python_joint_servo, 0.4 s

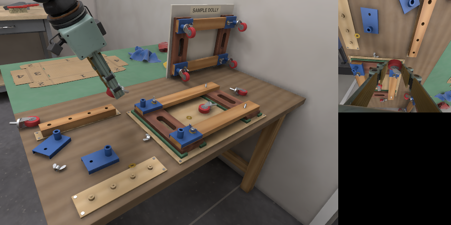R joints -19 55 74 -30 60 128, 951 158 980, 6 -43 -90, 100 -3 8, 48. Torso joints 180. Base. Camera 357 417 1297, 64 -55 -54, -62 -78 7
arm.servo_j([-0.324, 0.956, 1.298, -0.517, 1.039, 2.240])
arm.gripper.move(0.048)
torso.move(0.180)
base.move(0.000, 0.000, 0.000)

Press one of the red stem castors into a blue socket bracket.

arm.servo_j([-0.104, 0.868, 1.421, 0.033, 0.797, 1.696])
arm.gripper.move(0.038)
